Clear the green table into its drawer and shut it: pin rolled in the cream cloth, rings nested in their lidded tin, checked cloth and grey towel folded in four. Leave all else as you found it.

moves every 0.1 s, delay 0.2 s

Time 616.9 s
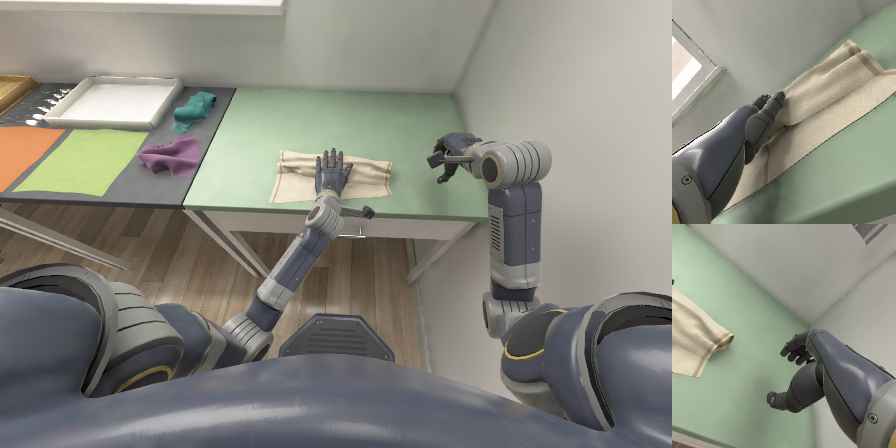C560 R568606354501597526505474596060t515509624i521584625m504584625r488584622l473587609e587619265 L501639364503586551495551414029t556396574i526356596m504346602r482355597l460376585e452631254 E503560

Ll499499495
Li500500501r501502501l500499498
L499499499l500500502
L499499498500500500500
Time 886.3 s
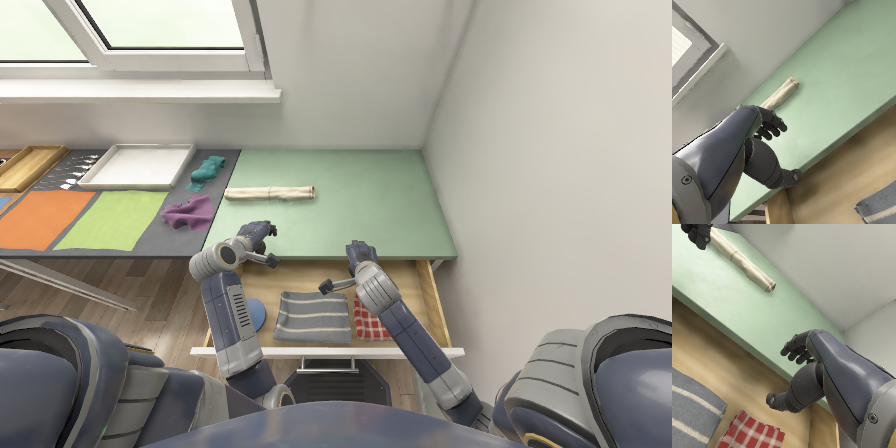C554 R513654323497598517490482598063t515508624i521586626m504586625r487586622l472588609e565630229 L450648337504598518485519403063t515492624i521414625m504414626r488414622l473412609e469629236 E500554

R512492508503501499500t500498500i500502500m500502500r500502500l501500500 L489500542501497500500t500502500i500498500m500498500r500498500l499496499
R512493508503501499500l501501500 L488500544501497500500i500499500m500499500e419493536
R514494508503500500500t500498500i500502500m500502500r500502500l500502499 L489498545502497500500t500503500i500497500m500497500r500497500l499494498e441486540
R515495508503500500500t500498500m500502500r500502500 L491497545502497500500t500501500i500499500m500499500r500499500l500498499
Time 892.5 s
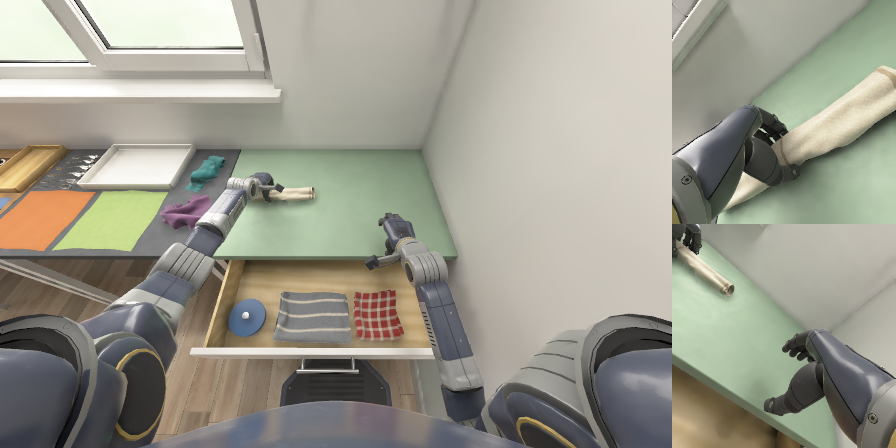C554 R539647342497594534491466594080t515500624i521594626m503595625r487595622l473594607e560631227 L434666409500598521499521402042t515487625i521429626m504430626r487431622l472435609e423606297 E500554

Lt500496500m500507499r500507499l500505500
Lt500496500m500508499r500507499l500505500
Lt499494499i500503499m500503498r501502499l500501500
Lt500483498i499508498m500505498r501503499l500497500
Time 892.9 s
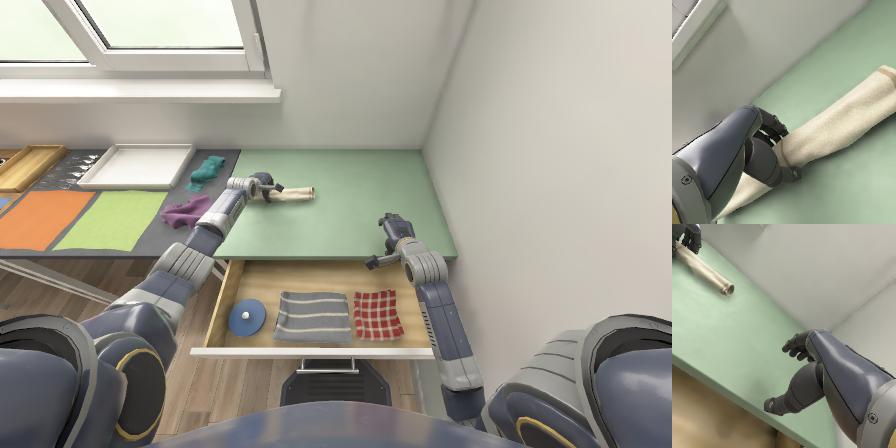C554 R539647342497594534491466594080t515500624i521594626m503595625r487595622l473594607e560631227 L434666409500598521499521402042t516490625i521432626m504434627r487435622l472442609e423606297 E500554

Lt500473496i499513497m501507497r501504499
Lt501468494i499516496m501509497r500504499
hold
Lt501468493i500517495m500510496r500505498
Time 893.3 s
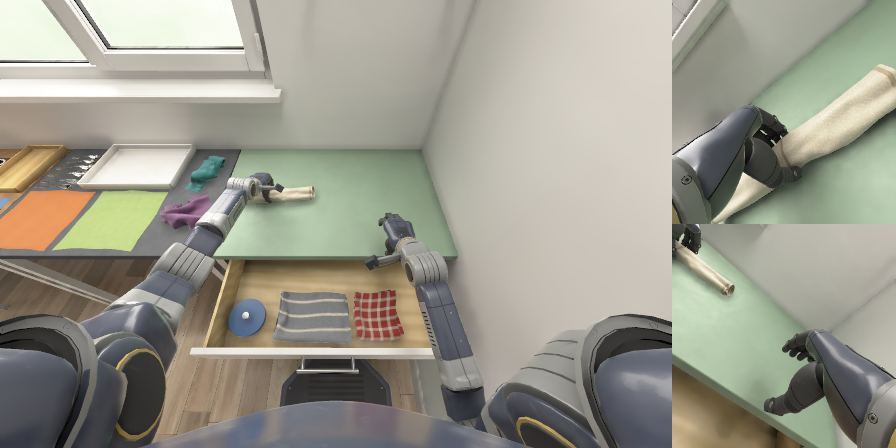C554 R539647342497594534491466594080t515500624i521594626m503595625r487595622l473594607e560631228 L434666409500598521499521402041t516489625i521432626m504434626r488435622l472439609e423606297 E500554

Lt501468493l500501500
hold
Li499517495
Lt501467493m501511497r501504499
Ll500501500
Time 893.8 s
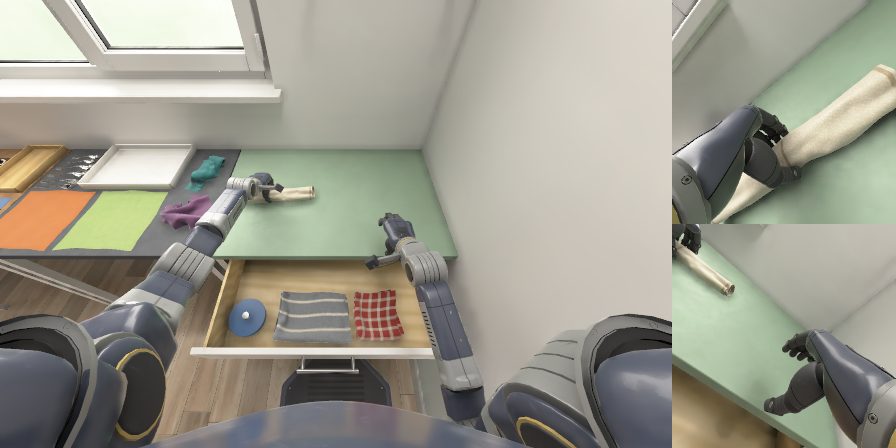C554 R539647342497594534491466594080t515500624i521594626m503595625r487595622l473594607e560631228 L434666409500598521499521402040t516489625i522432626m504434626r487436622l472439609e423606297 E500554

Li499518495
hold
L500500499
L500496498
L501491498m500512496
L501487499t501466493l500501500
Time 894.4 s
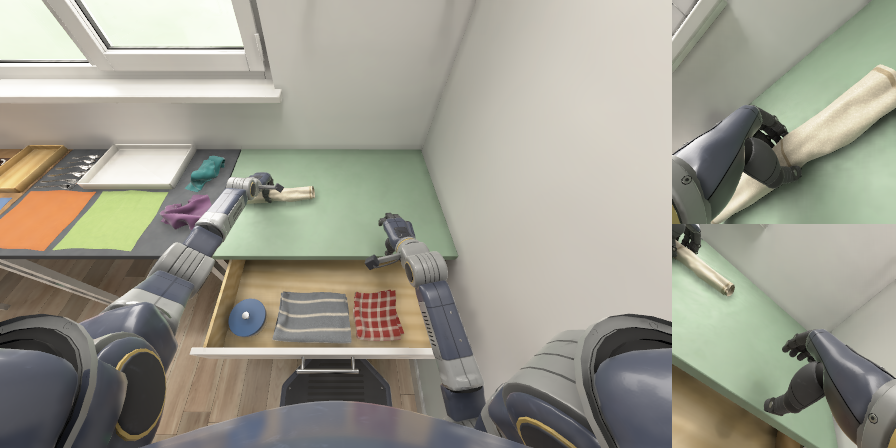C554 R539647342497594534491466594080t515500624i521594626m503595625r487595622l473594607e560631228 L434666409500598521499521402041t516489625i521432626m504434626r488435622l472440609e423605297 E500554

L501485498i499519495
L501485496
L503486493
L504488489t501465493i500519494m501512496l501501500e492504491
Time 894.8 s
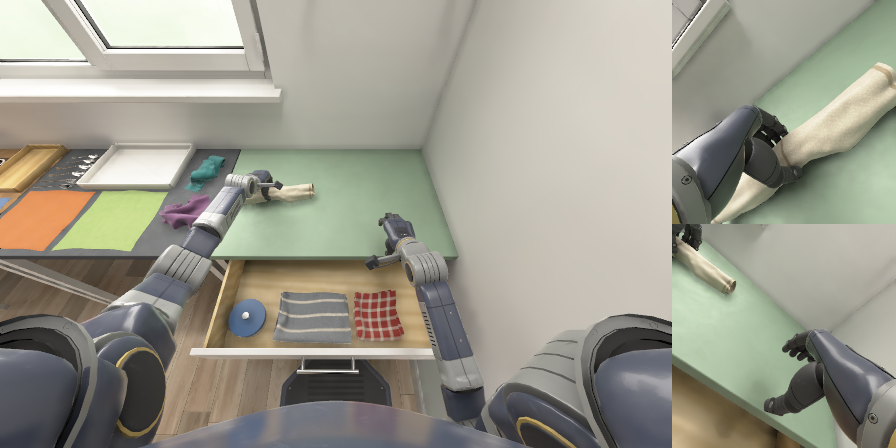C554 R539647342497594534491466594080t515500624i521594626m503595625r487595622l473594607e560631227 L434663408500598521499521402040t517489625i521432626m504434627r488436622l472441609e422606295 E500554

L505489483
L508489477501500500500t501465492r500504499
L510490472t501464492i499520494m500513495
L510491469
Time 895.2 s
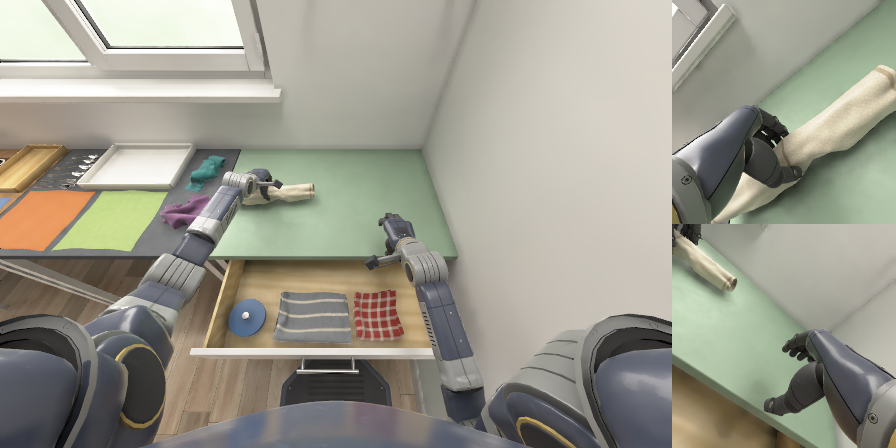C554 R539647342497594534491466594080t515500624i521594626m503595625r487595622l473594607e560631227 L436657403500598521499521402040t517489625i522433627m504434627r488436622l473442609e418611288 E500554

L510491469501500500500
L510491469l500501500
L510492469
L510492469500500500500e504512476
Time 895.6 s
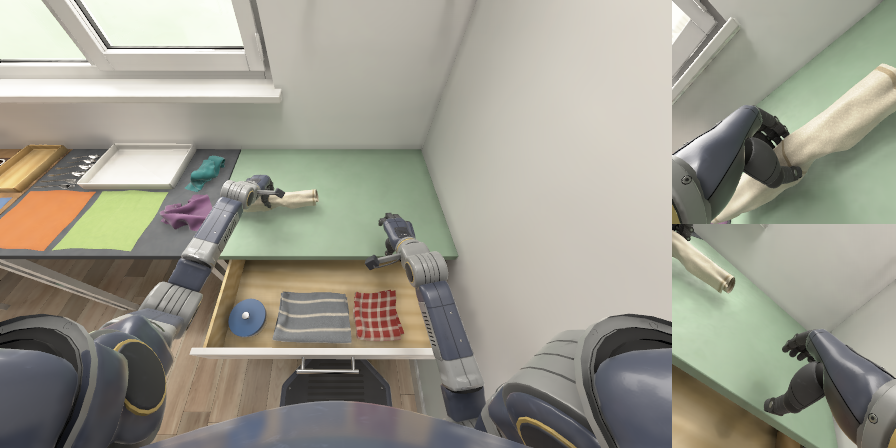C554 R539647342497594534491466594080t515500624i521594626m503595625r487595622l473594607e560631227 L440654390500597523500523403040t517489625i522433627m504435627r488437622l473442609e418619276 E500554

L511493469r500504499e505512476
L510493469
L510495469501501500500
L510496469
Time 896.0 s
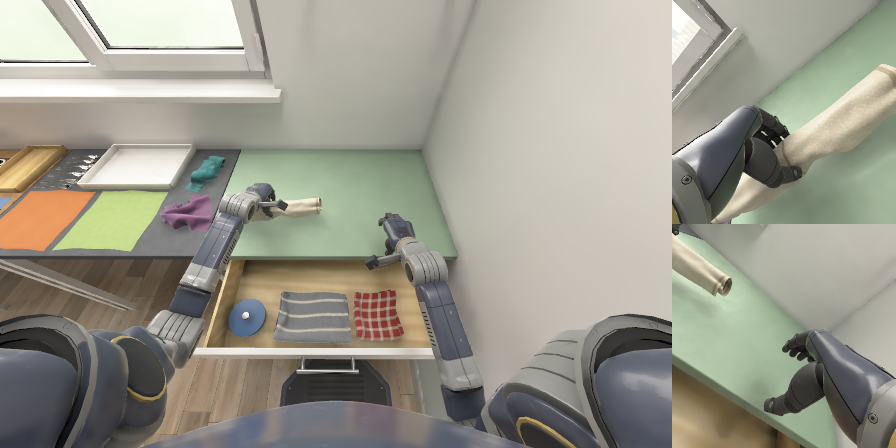C554 R539647342497594534491466594080t515500624i521594626m503595625r487595622l473594607e560631227 L444652378500597524500524403040t517489625i522433627m504435627r488437622l473443609e420624267 E500554

L510497468
L509497468500500501500
L509499468
L509499468501500500500
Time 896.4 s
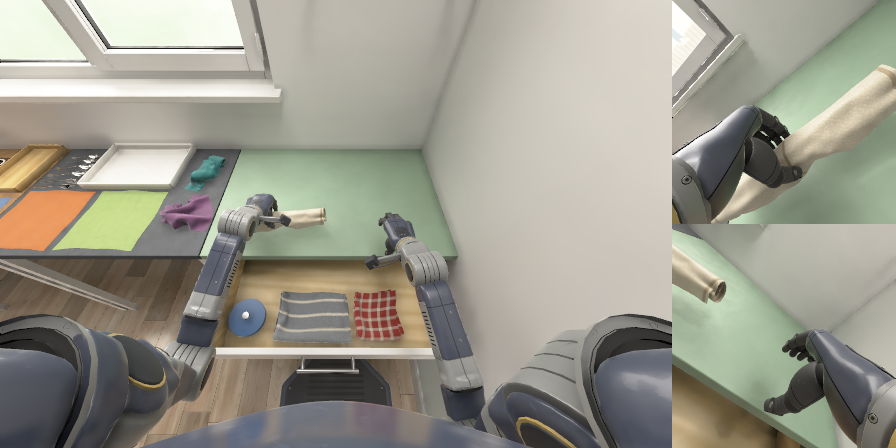C554 R539647342497594534491466594080t515500624i521594626m503595625r487595622l473594607e560631228 L448650365500597525499525403040t517490625i522433627m504435627r487437622l473443609e428629254 E500554

L510499468
L510498469501500500500t501463492r500504499
L509499469
L509499468e556485472
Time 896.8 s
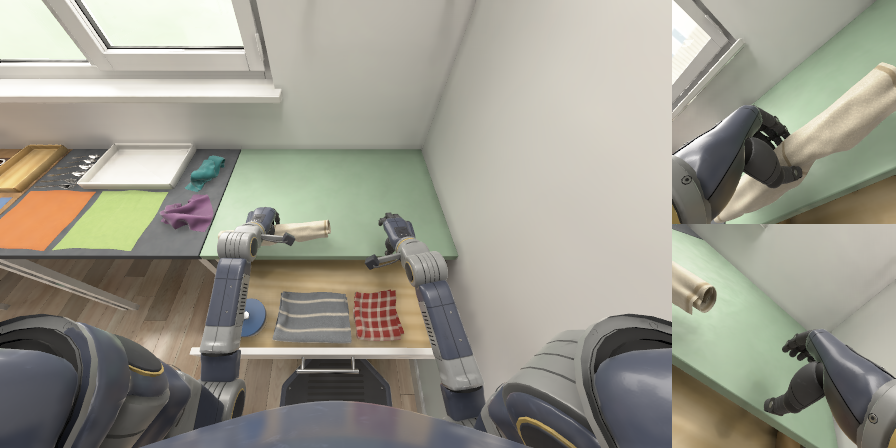C554 R539647342497594534491466594080t515500624i521594626m503595625r487595622l473594607e560631228 L452650352500596527499527404040t517489625i522434627m504435627r487438622l473443609e448633239 E500554

R500499499 L508499471500500500500r501504499e544483475
L504500483e521490486
Lm501513496
L499499500500500500500r500503499
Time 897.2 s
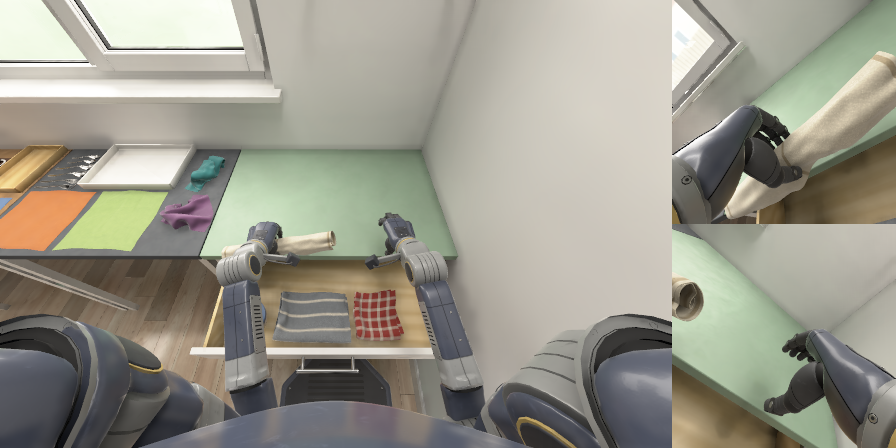C554 R539647342497594534491466594080t515500624i521594626m503595625r487595622l473594607e559631228 L455650338500596528500528404040t517489625i522433627m504436627r487440622l473443609e472626226 E500554

L499499500i498520493l500501500
Lt501463492m500513495
Lr500502499
hold
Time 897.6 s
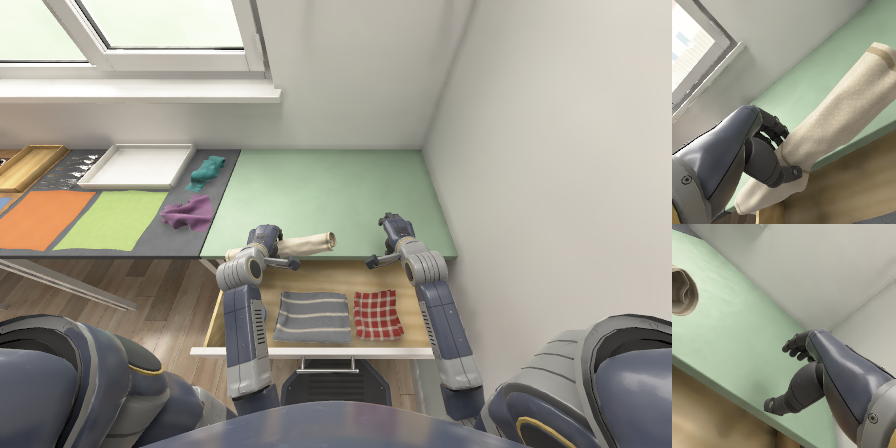C554 R539647342497594534491466594080t515500624i521594626m503595625r487595622l473594607e560631228 L455650338500596528499528404039t517489625i522433627m504436628r488442621l473444609e472626226 E500554

Li499521494r500501500
Lt500469494i499518495m501511496r500500501l500501500
Lt500475496i499515496m501509496r500499501
Lt499480498i499513497m501508497l500501500
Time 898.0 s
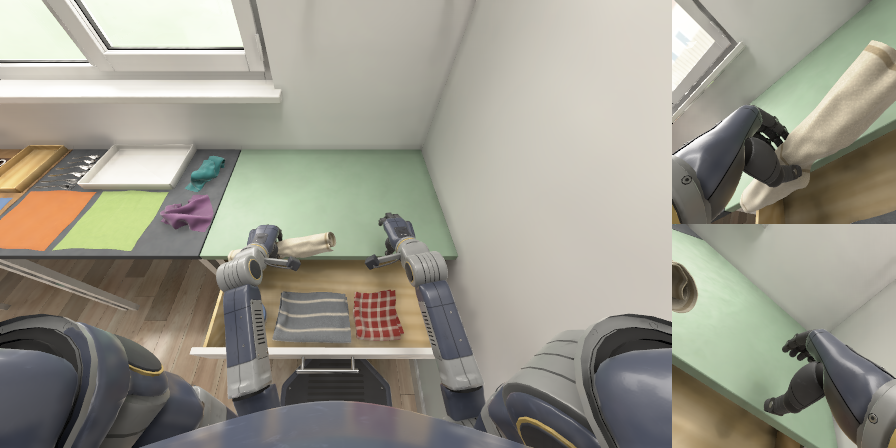C554 R539647342497594534491466594080t515500624i521594626m503595625r487595622l473594607e560631228 L455650338500596528499528404037t517488625i521434627m503437627r488443620l473444609e472626226 E500554

Lt499482498i500512497
Lt499480498i500513497
Lt500478497m501508497l500501500
Lt500477497i499513497m501508497
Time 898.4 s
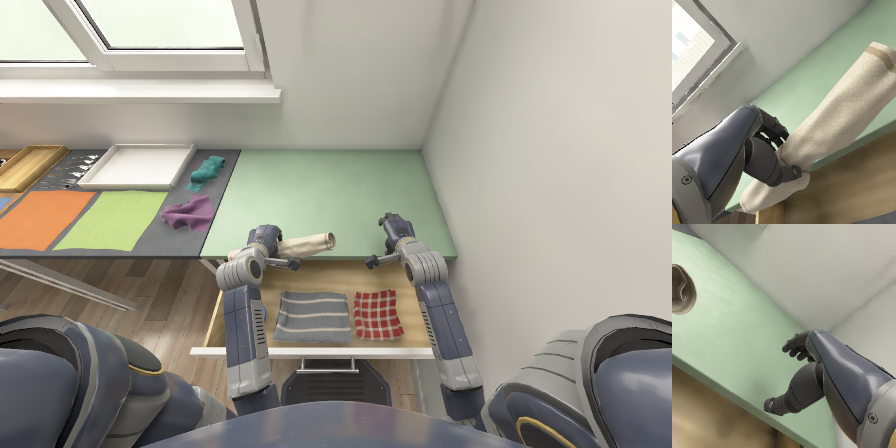C554 R539647342497594534491466594080t515500624i521594626m503595625r487595622l473594607e560631228 L455650338500596528499528404037t516489625i521434627m504438627r488443621l473445609e472626226 E500554

Lt501476496i499514496m500509497r500501500
Lt501475496i499515496
Lt501473495i499515495m500509496
Lt501472495i499516495m501509496r500501500
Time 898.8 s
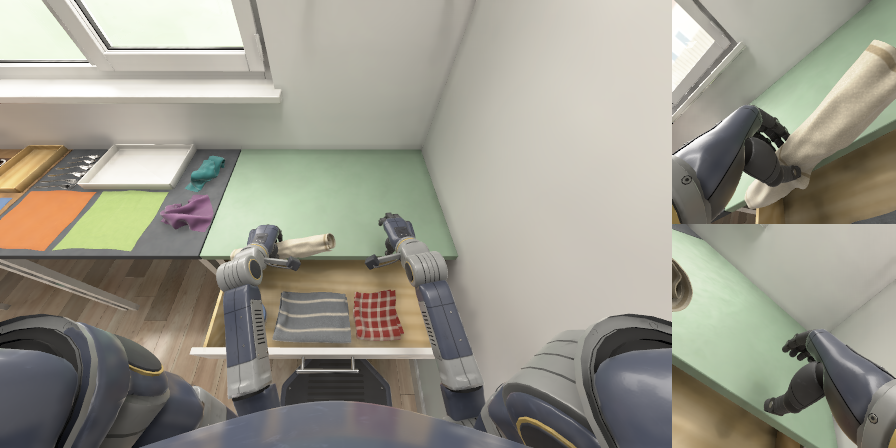C554 R539647342497594534491466594080t515500624i521594626m503595625r487595622l473594607e560631228 L455650338500596528500528404037t515488625i521435627m504438627r488443621l473446609e472626226 E500554

Lt501471495i499517495
Lt501470494m501510496r500501500
Lt501469494i499518495r500502499
Lt502468493i499519494e495502499
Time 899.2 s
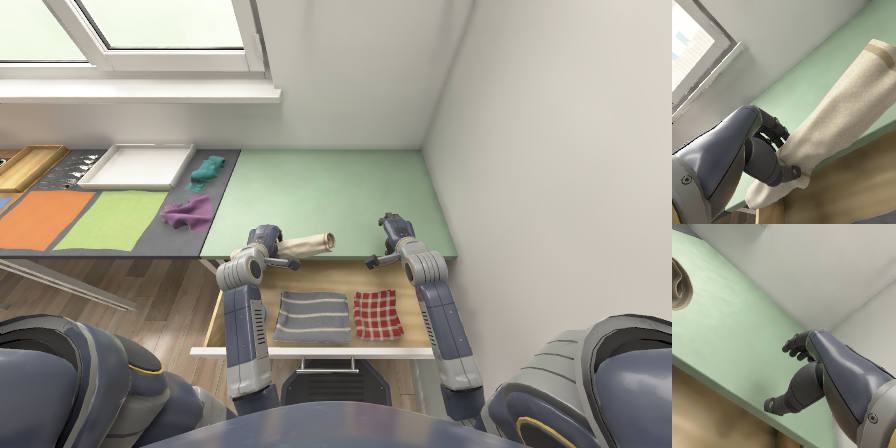C554 R539647342497594534491466594080t515500624i521594626m503595625r487595622l473594607e560631228 L455650338500596528500528404036t515488625i522435627m504439627r488444621l473446609e472626226 E500554

Lt502466493m501511496e487504497
Lt502465492i498520493m501512495e482505497
Lt502464492i498521493l500501500e481505497
Lt502463491i498522493m500513495e482504498
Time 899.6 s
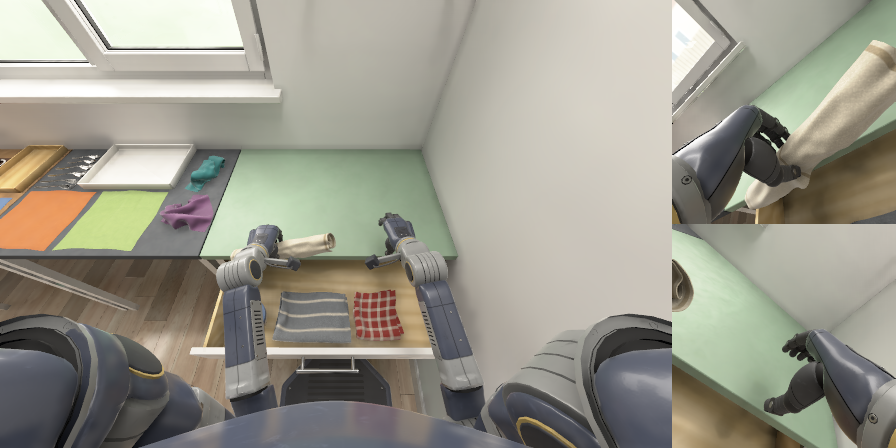C554 R539647342497594534491466594080t515500624i521594626m503595625r487595622l473594607e560631228 L455650338500596528500528404036t515487625i522435628m504439627r488446620l473446609e468627225 E500554

Lt502462490i499522492e483504498
Lt502461490i499523492l500501500e484503499
Lm501514494e485503499
L500499498e487502499
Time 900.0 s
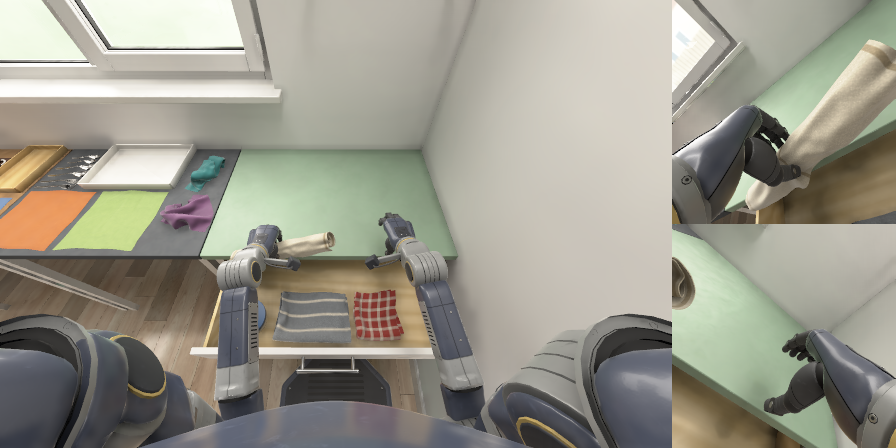C554 R539647342497594534491466594080t515500624i521594626m503595625r487595622l473594607e560631228 L455650338500596528500528404035t515487625i521434628m503439628r488446620l472447609e460629224 E500554

L501499494500500502500t502461490i499524492m502514494l500501500e494499494
L503500489501499506500e503495486
L504502485501498508500l500501500e508493481
L504502484501498507500t502464492i500523493m501513495l500501500e507492480
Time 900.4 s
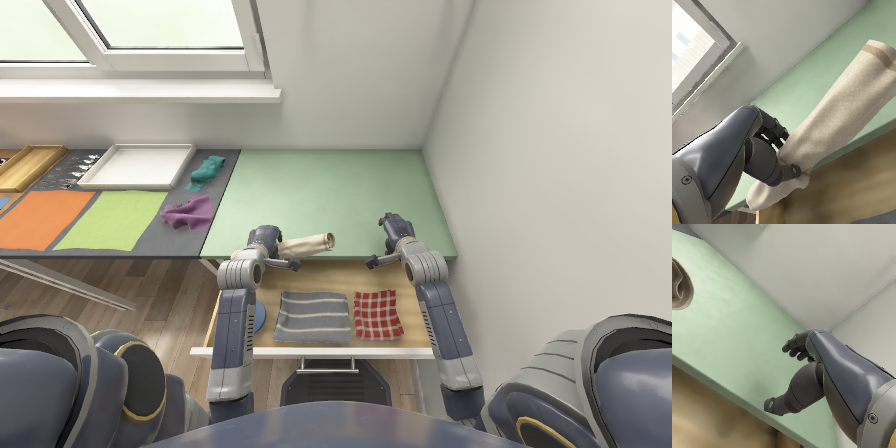C554 R539647342497594534491466594080t515500624i521594626m503595625r487595622l473594607e560631228 L456650337499596528499528404035t515487625i521435628m503440627r488446620l472448609e457629223 E500554

L504502485501498507500t502463491e506492481
L504504486501498508500t502462490i499524492m501514494l500501500e507491482
L504507488502498507500t503461489i497525491m501513494l500502500e508491484
L503511491501498505500t502483494m500505498e509492487
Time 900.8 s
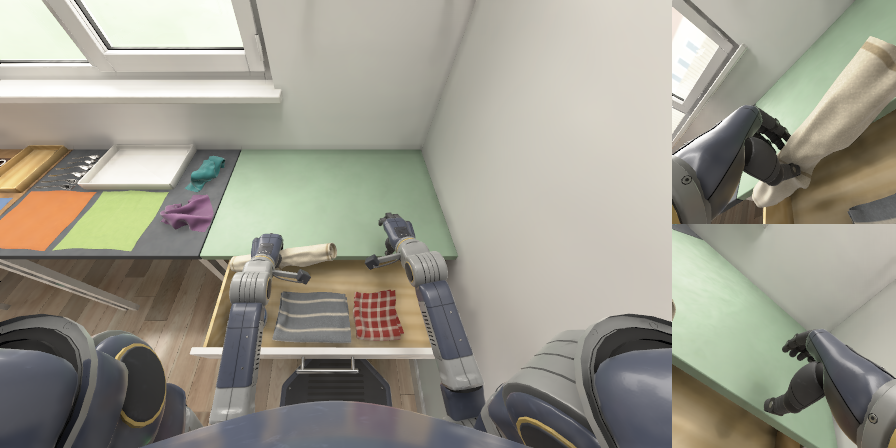C554 R539647342497594534491466594080t515500624i521594626m503595625r487595622l473594607e560631228 L457652331486594530499530405006t515468623i522446625m504448625r488446620l472449609e461624213 E500554

L502515493501499504500
L501520495i501513495m500504499
L501523497501499502500t503482493i501514495m500505499e503498497
L501524499501499502500i499515495e500500499
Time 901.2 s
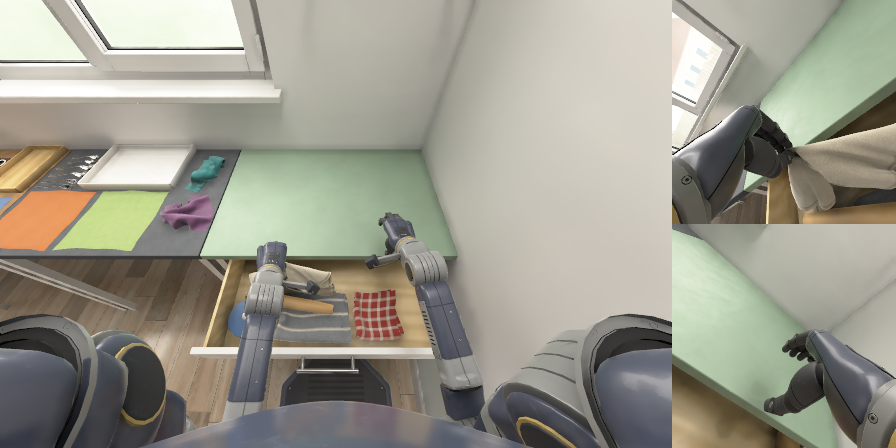C554 R539647342497594534491466594080t515500624i521594626m503595625r487595622l473594607e559631228 L458657327478593531498531405000t515462622i519449624m504453623r488446620l472451609e464621209 E500554

L501523499501499502500t502482493m500504499e501500500
L500523499i498516494m501504499e502500501
L501523499501500501500t505480492i502517493e501501502
L501523499501500502500t505479492e499502503
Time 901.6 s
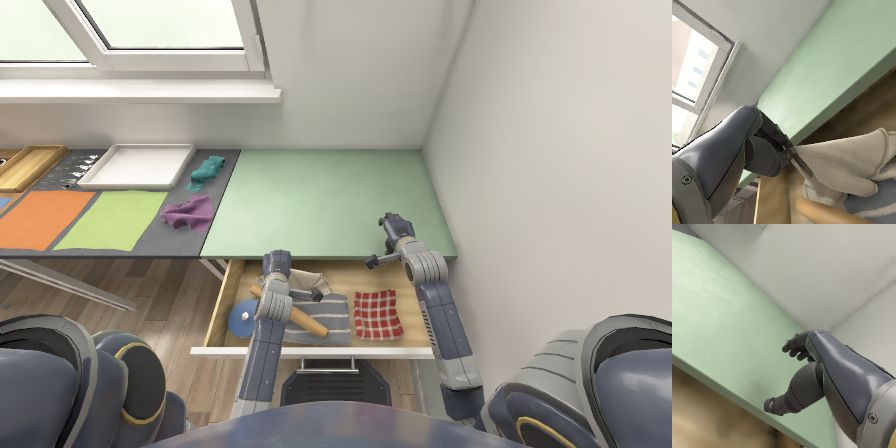C554 R539647342497594534491466594080t515500624i521594626m503595625r487595622l473594607e560631228 L458666327475592532499532405000t513461622i518449625m504456623r488446620l472451609e465621208 E500554

L501522498501499502500e498502503
L501522499501499502500e498502504
L501521499i500517493e495504505
L501519499501500501500e496504505
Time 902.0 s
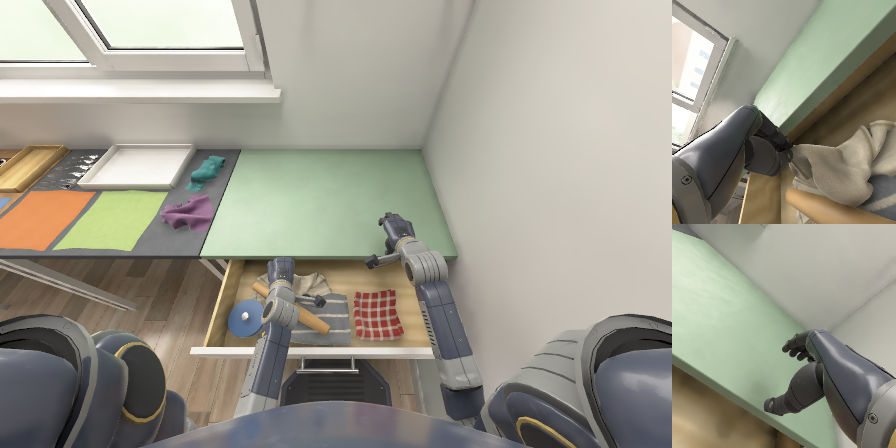C554 R539647342497594534491466594080t515500624i521594626m503595625r487595622l473594607e559631228 L458676327473591533499533406000t514462623i519450625m505457624r488446620l472451609e465622209 E500554

L500517500
L500516500t501478490
L500515500
L500515500
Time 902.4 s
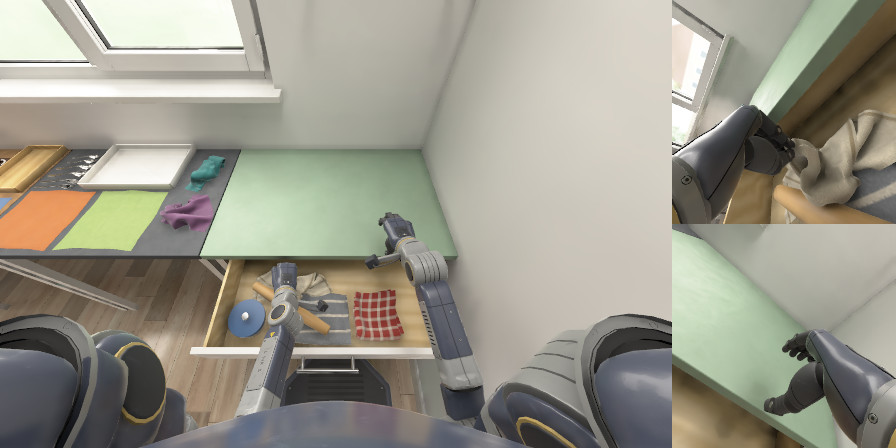C554 R539647342497594534491466594080t515500624i521594626m503595625r487595622l473594607e560631228 L459685327471590533498534406000t517461623i523450625m505458623r488446620l472451609e463623212 E500554

L500514501
L500514501
L500510500
hold
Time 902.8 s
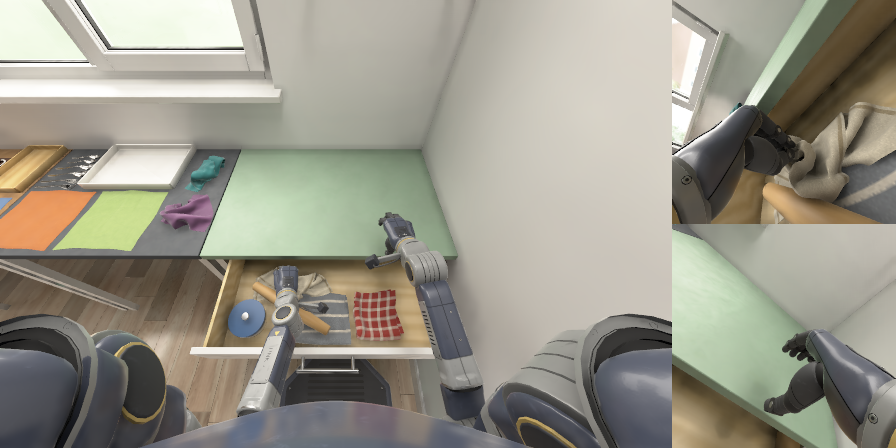C554 R539647342497594534491466594080t515500624i521594626m503595625r487595622l473594607e559631228 L459693328471590533498534406000t517461623i523450625m505458623r488446620l472451609e461625215 E500554

hold
L500494498
L500488498500500499500
L499486498500500498500
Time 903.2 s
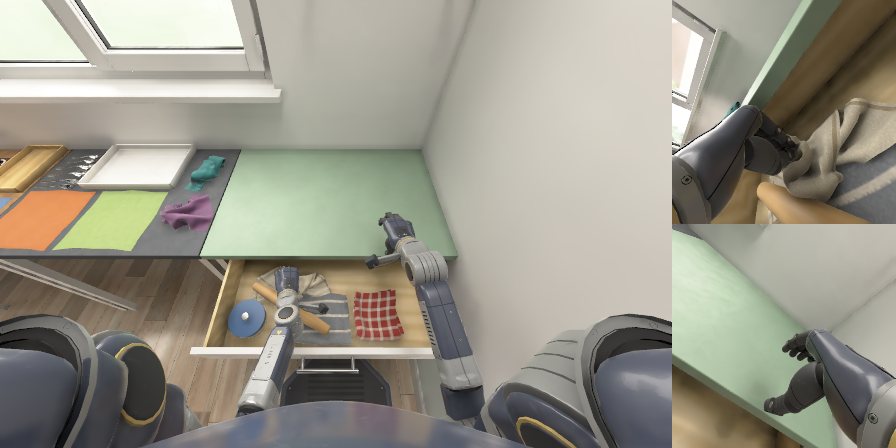C554 R539647342497594534491466594080t515500624i521594626m503595625r487595622l473594607e560631228 L459694328471590533498534406000t517461623i523450625m505458623r488446620l472451609e461625215 E500554

L499486498500500497500
L499486498e507495494
L500485498500501498500e505496495
L501484498500501497500
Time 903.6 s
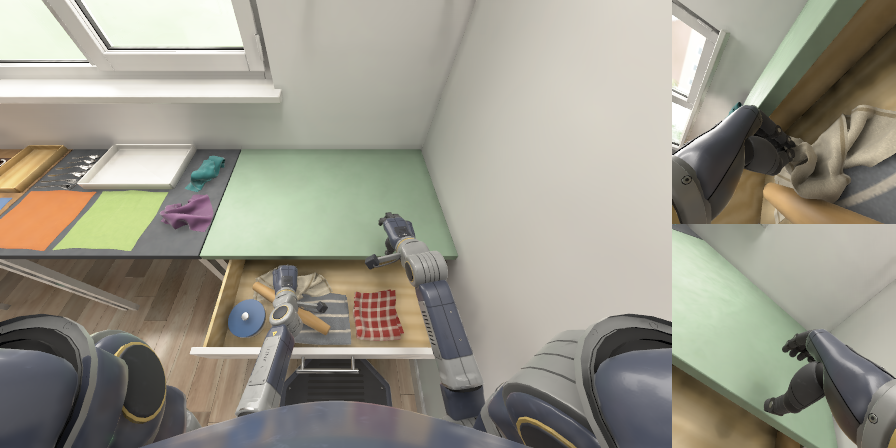C554 R539647342497594534491466594080t515500624i521594626m503595625r487595622l473594607e559631228 L459689327474591533499534406000t517461623i523450625m505458623r488446620l472451609e463624213 E500554

L500483498501501497500
L500483498501501497500
L500483498501501497500
L501482498502501497500
